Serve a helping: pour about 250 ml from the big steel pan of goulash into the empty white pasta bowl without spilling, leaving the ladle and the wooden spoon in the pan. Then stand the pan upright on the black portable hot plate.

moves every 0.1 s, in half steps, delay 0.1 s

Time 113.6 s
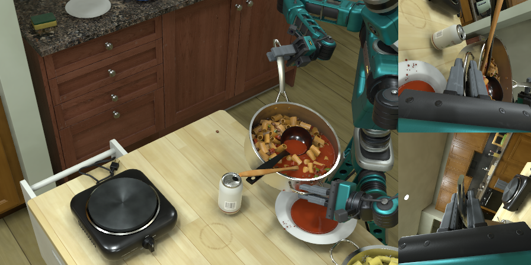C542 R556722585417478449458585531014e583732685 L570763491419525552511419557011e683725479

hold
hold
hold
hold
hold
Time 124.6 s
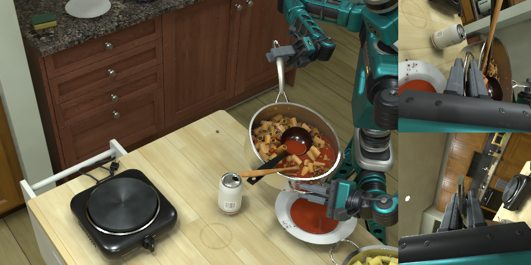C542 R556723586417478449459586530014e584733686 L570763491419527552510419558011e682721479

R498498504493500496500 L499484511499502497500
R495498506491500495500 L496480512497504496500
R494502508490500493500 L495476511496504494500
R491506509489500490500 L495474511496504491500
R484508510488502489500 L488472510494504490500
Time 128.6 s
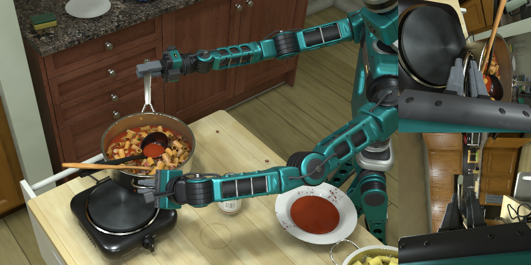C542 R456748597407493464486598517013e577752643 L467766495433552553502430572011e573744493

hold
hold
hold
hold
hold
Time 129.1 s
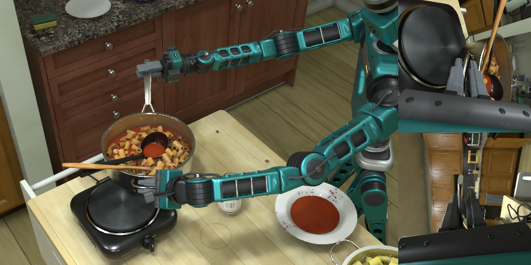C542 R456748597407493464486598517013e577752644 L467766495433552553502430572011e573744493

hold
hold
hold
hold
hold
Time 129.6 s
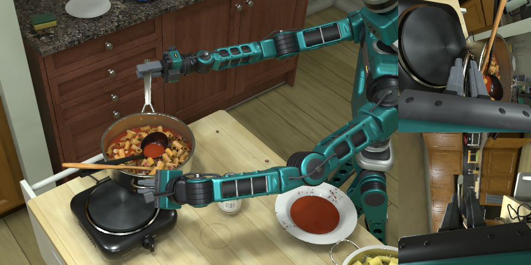C542 R456748597407493464486598517013e577752644 L467766495433552553502430572011e573744493

hold
hold
hold
hold
hold
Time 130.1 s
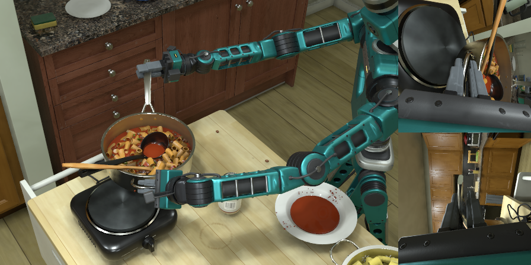C542 R456748597407493464486598517013e577752644 L467766495433552553502430572011e573744493

hold
hold
hold
hold
hold
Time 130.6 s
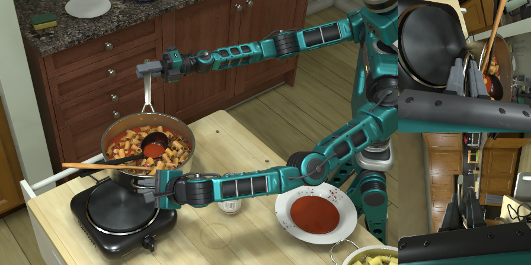C542 R456748597407493464486598517013e577752644 L467766495433552553502430572011e573744493

hold
hold
hold
hold
hold
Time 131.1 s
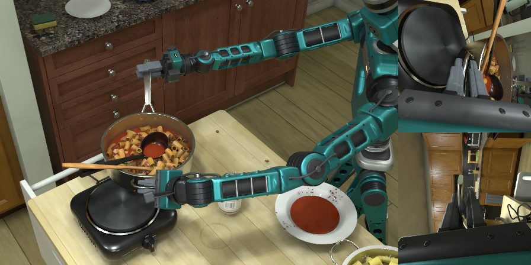C542 R456748597407493464486598517013e577752644 L467766495433552553502430572011e573744493

hold
hold
hold
hold
hold
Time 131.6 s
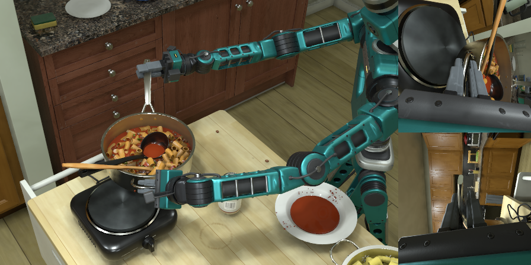C542 R456748597407493464486598517013e577752644 L467766495433552553502430572011e573744493

hold
hold
hold
hold
hold
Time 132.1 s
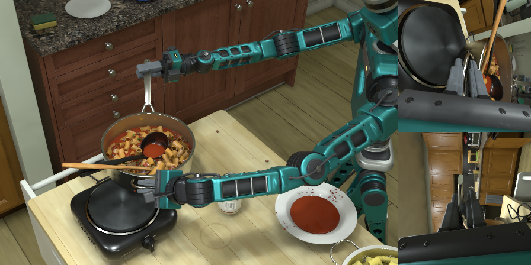C542 R456748597407493464486598517013e577752644 L467766495433552553502430572011e573744493

hold
hold
R510490494e506518483 L505484507
R510496494e509526473 L504490506
R510500494e511524470 L504496504
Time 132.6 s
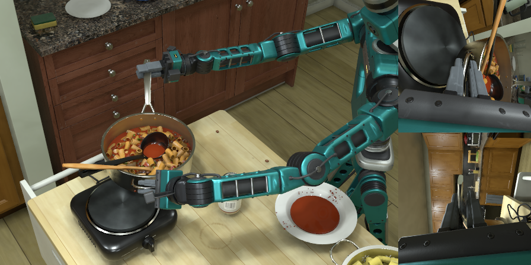C542 R456748597407493464486598517013e577753642 L467766495433552553503430572011e573744493

R509502496e510520471 L504496506
R508502497e510514471 L506494505
R509500496e506510479 L506494505
R509494496e505506487 L504492504
R509492496e505506491 L504490504
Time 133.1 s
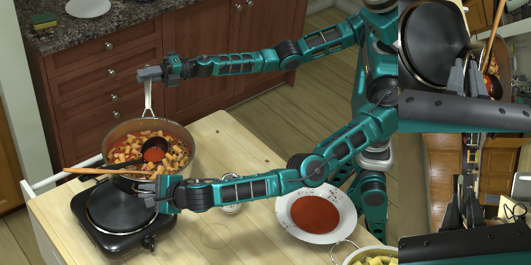C542 R456752597407493464486598517013e580757636 L467770495433551553503430571011e573746493

R509492496e504504493
R507492495e503502495 L504492504
Re503502495
hold
hold
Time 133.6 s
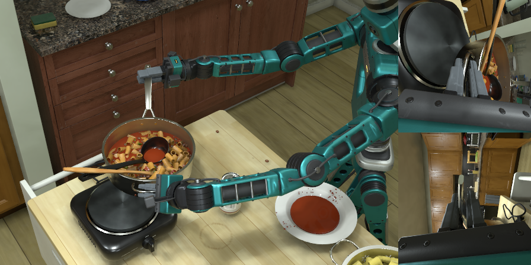C542 R457753598407493464486598517013e580757635 L467770495433551553503430571011e573746494

hold
hold
hold
hold
hold
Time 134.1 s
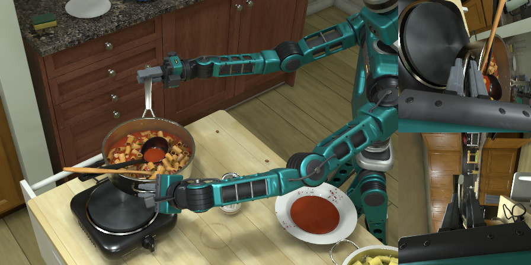C542 R457753598407493464486598517013e580757635 L467770495433551553503430571011e573746494

hold
hold
hold
hold
hold
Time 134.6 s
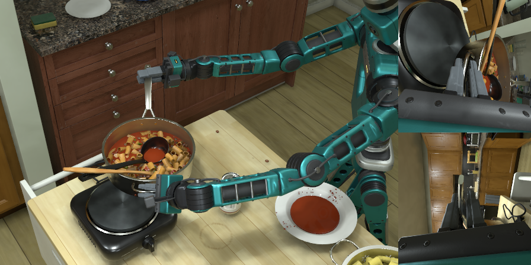C542 R457753598407493464486598517013e580757635 L467770495433551553503430571011e573746494

hold
hold
hold
hold
hold
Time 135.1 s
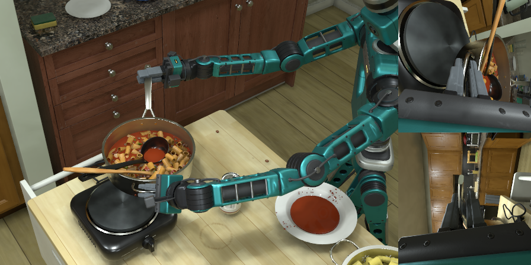C542 R457753598407493464486598517013e580757635 L467770495433551553503430571011e573746494

hold
hold
hold
hold
hold
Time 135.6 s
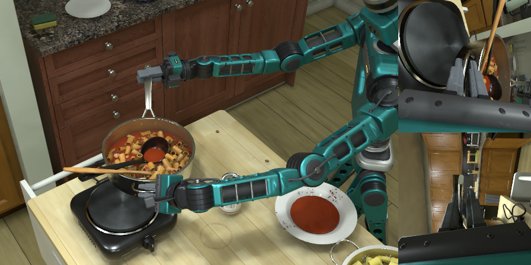C542 R457753598407493464486598517013e580757635 L467770495433551553503430571011e573746494

hold
hold
hold
hold
hold
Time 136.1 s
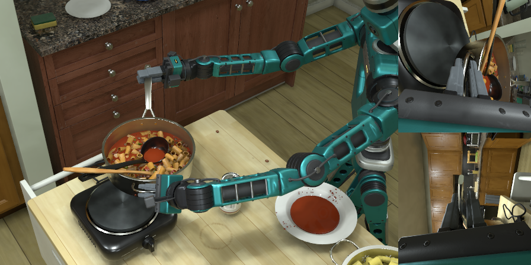C542 R457753598407493464486598517013e580757635 L467770495433551553503430571011e573746494

hold
hold
hold
hold
hold
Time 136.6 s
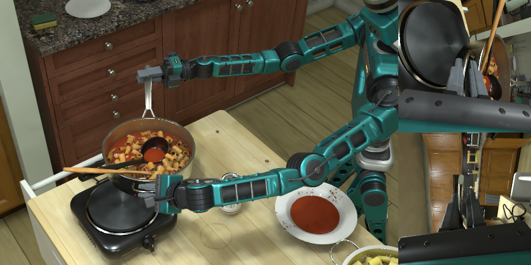C542 R457753598407493464486598517013e580757635 L467770495433551553503430571011e573746494

hold
hold
hold
hold
hold
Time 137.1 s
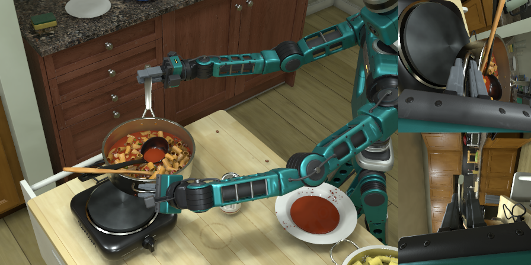C542 R457753598407493464486598517013e580757635 L467770495433551553503430571011e573746494

hold
hold
hold
hold
hold
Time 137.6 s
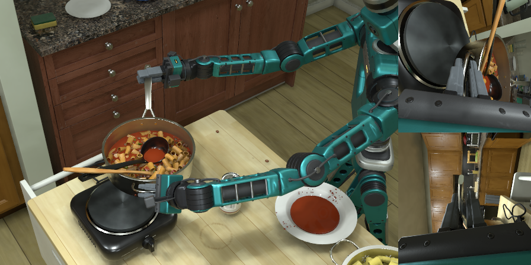C542 R457753598407493464486598517013e580757635 L467770495433551553503430571011e573746494

hold
hold
hold
hold
hold
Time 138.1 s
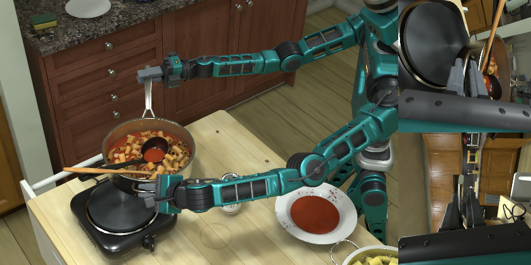C542 R457753598407493464486598517013e580757635 L467770495433551553503430571011e573746494

hold
hold
hold
hold
hold
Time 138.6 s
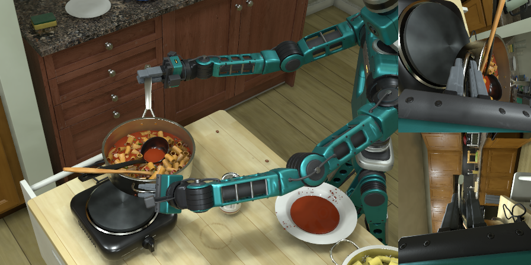C542 R457753598407493464486598517013e580757635 L467770495433551553503430571011e573746494

hold
hold
hold
hold
hold
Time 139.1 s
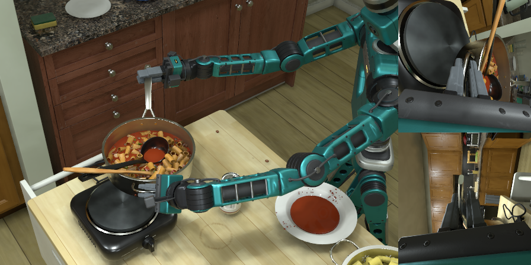C542 R457753598407493464486598517013e580757635 L467770495433551553503430571011e573746494

hold
hold
hold
hold
hold
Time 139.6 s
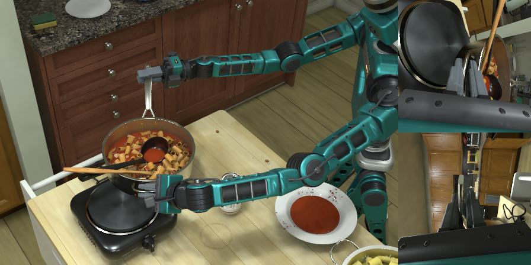C542 R457753598407493464486598517013e580757635 L467770495433551553503430571011e573746494

hold
hold
hold
hold
hold
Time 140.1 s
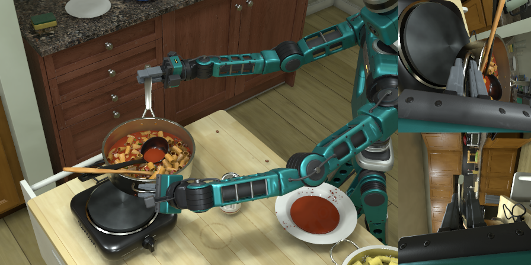C542 R457753598407493464486598517013e580757635 L467770495433551553503430571011e573746494

hold
hold
hold
hold
hold
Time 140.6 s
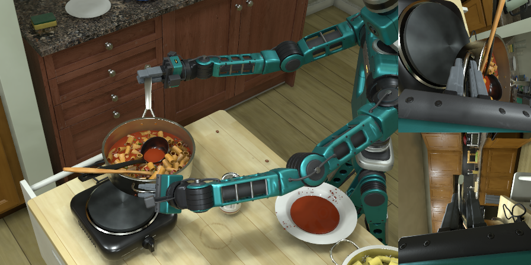C542 R457753598407493464486598517013e580757635 L467770495433551553503430571011e573746494

hold
hold
hold
hold
hold
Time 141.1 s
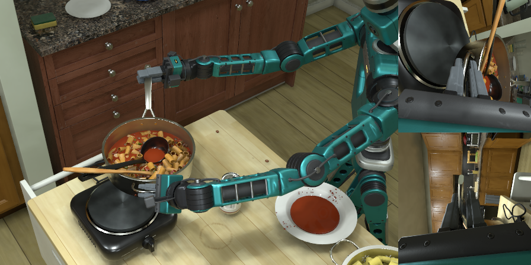C542 R457753598407493464486598517013e580757635 L467770495433551553503430571011e573746494

hold
hold
hold
hold
hold
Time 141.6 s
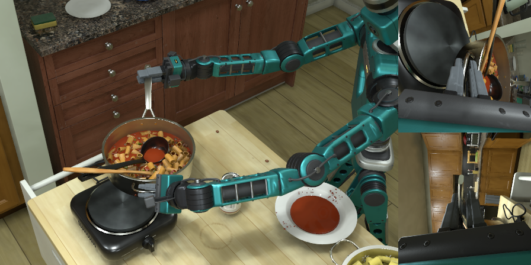C542 R457753598407493464486598517013e580757635 L467770495433551553503430571011e573746494

hold
hold
hold
hold
hold
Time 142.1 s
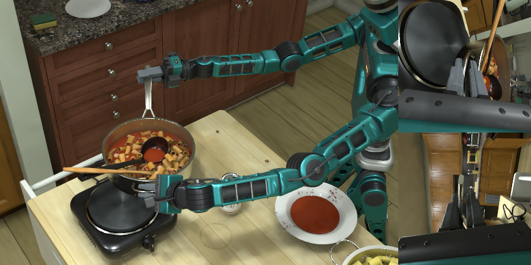C542 R457753598407493464486598517013e580757635 L467770495433551553503430571011e573746494

hold
hold
hold
hold
hold
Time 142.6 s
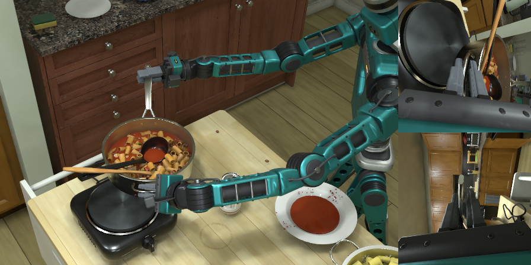C542 R457753598407493464486598517013e580757635 L467770495433551553503430571011e573746494

hold
hold
hold
hold
hold
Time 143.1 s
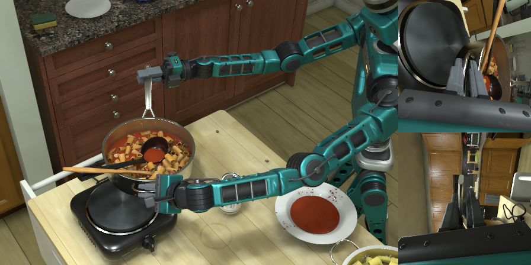C542 R457753598407493464486598517013e580757635 L467770495433551553503430571011e573746494

hold
hold
hold
hold
hold
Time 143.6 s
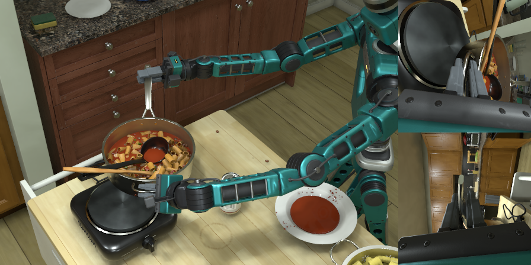C542 R457753598407493464486598517013e580757635 L467770495433551553503430571011e573746494

hold
R508488493496498498500
R506486492e494492524
R507478486496498498500e491482531
R510480485496498496500e487476538
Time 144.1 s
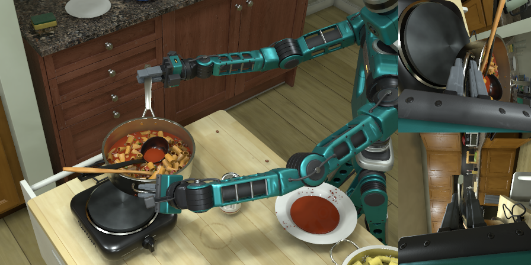C542 R456753597407494464488598517013e579756638 L467770495433551553503430571011e573746494

R508494493496498494500e489472535 L502498505500502500513
R508504497e492480525
R506500496496498498500
R504496496
hold
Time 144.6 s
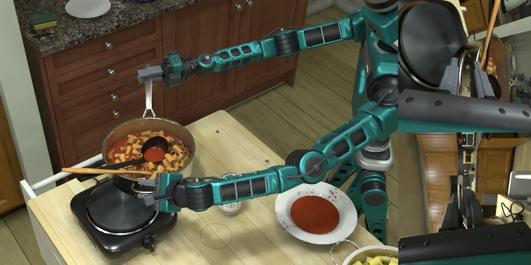C542 R457753597407497464491598517013e577751645 L467769496433551554504430571024e572745495

L509500496
L513494491
L522484482
L531476478
L545474482496500500500
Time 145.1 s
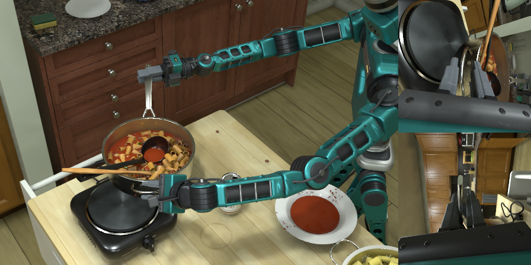C542 R457753597407498464491598517013e577751645 L469768494433551554503430571024e575746491

L555474497489500499500
L565482517484500496500
L572488534478502495500
L578494549473502495500
L580498559471502496500
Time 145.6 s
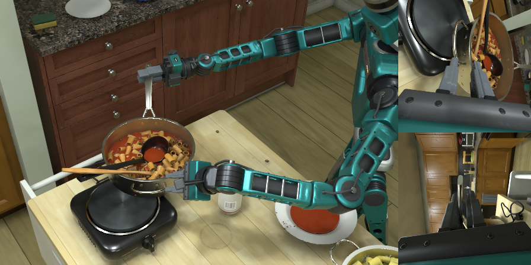C542 R457753597407498464491598517013e577751645 L487763497434561545502442581024e592750476

L575504565469504495500
L565510567469504495500
L550520570469506495500
L536530574469508495500
L523534574471506494500
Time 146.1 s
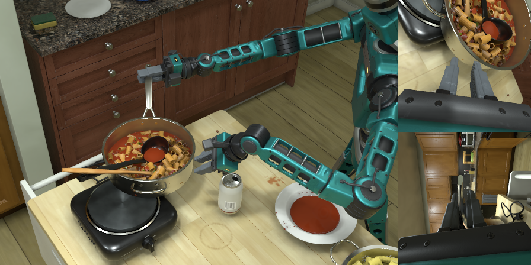C542 R457753597407498464491598517013e577751645 L505766516438574526503469595024e603744469

L515536573473504495500
L502530562479500496500
L493522550486498497500
L488516532492496498500
L487508516496494500500
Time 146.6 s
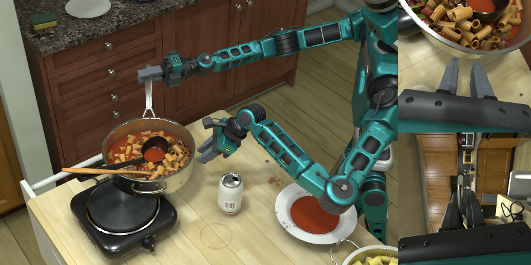C542 R457753597407498464491598517013e577751645 L506774532441580512503488599024e590752478

L492502507
hold
hold
hold
hold
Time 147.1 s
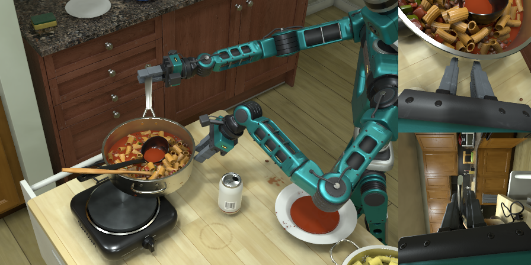C542 R457753597407498464491598517013e577751645 L504775534441580509501490599024e587753481

hold
L503500495
hold
hold
hold
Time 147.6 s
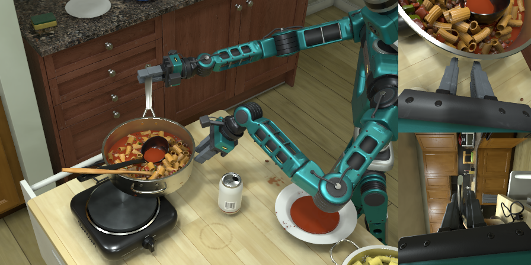C542 R457753597407498464491598517013e577751645 L504776534441580509501490599024e588753481

hold
hold
hold
hold
hold
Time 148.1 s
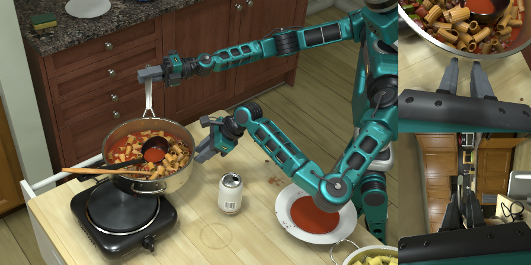C542 R457753597407498464491598517013e577751645 L504776534441580509501490599024e588753481

hold
hold
hold
hold
hold
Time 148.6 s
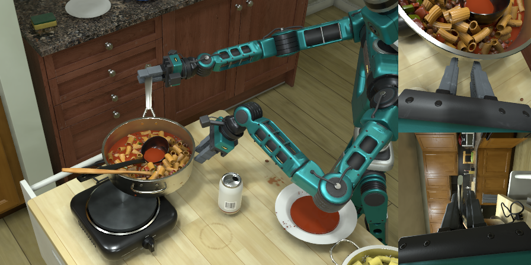C542 R457753597407498464491598517013e577751645 L504776534441580509501490599024e588753481

hold
hold
hold
hold
hold
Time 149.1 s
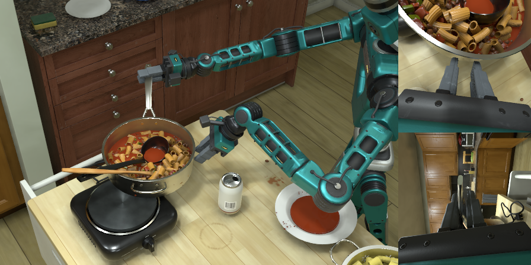C542 R457753597407498464491598517013e577751645 L504776534441580509501490599024e588753481

hold
hold
hold
hold
hold
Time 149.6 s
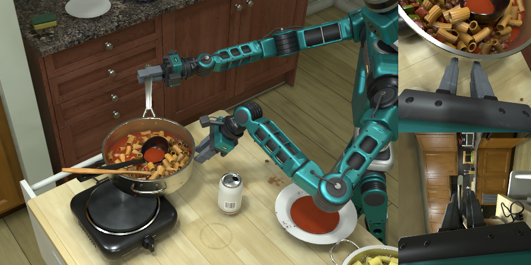C542 R457753597407498464491598517013e577751645 L504776534441580509501490599024e588753481

hold
hold
hold
hold
hold
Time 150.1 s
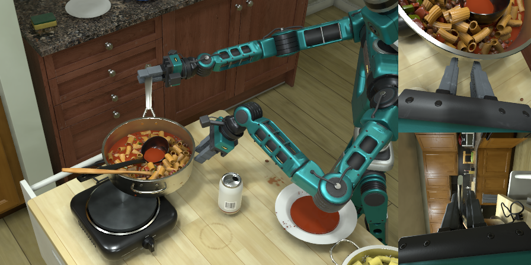C542 R457753597407498464491598517013e577751645 L504776534441580509501490599024e588753481

hold
hold
hold
hold
hold
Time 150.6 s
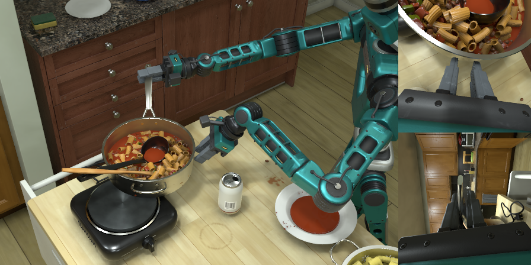C542 R457753597407498464491598517013e577751645 L504776534441580509501490599024e588753481

hold
hold
hold
hold
R507492490 L497498492
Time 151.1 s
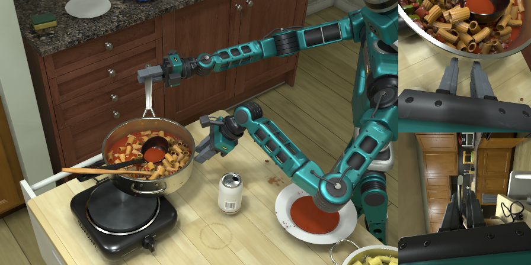C542 R457753597407498464491598517013e577751645 L504776534441580509501490599024e588753481

R511494483496500498500 L493498483500502500500
R514496473 L488500476502504501500
R517498466497498496500 L483500467502504501500
R521498459498498495500 L481498459499504502500
R522498457496500494500 L481498454499506502500
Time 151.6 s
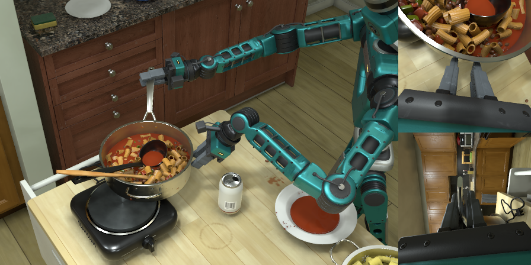C542 R459753593406499465493598517013e576748646 L501776528442581510503489599024e589752479

R524500454496500494500 L480498452502508501500
R524500449498498495500 L478498451502508501500
R522500448498498495500 L478498451499506502500
R521500450496500494500 L478498451499506502500
R524500449496500494500 L481498450499506502500
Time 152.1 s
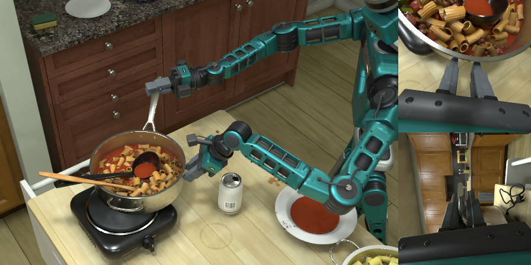C542 R464753582406504466498598517013e575744644 L496776516443581514510489599024e592750476

R522500448496500494500 L481498450502506501500
R520498447 L480500452502506501500
R518498446 L478500451499506502500
R519498445496500496500 L477498452499506502500
R519498445 L478498455500506500500
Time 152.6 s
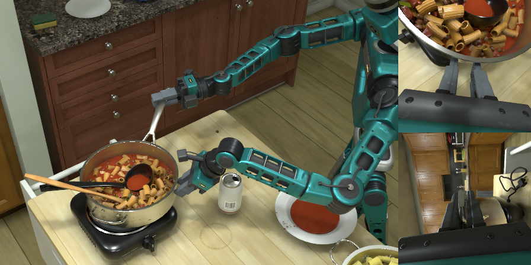C542 R470754568406508467502599517013e576743636 L491776501444581518517490598024e592749476

R517498448 L481500461500506500500
R515500456496498498500 L485500468
R511500465 L489500477499502502500
R508500475 L492498485499504502500
R505500485
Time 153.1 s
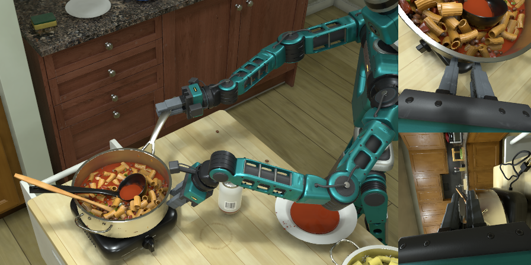C542 R473754558406509468504599516013e578742626 L487776492444581520520490597024e589748478

L498500499
hold
hold
hold
hold
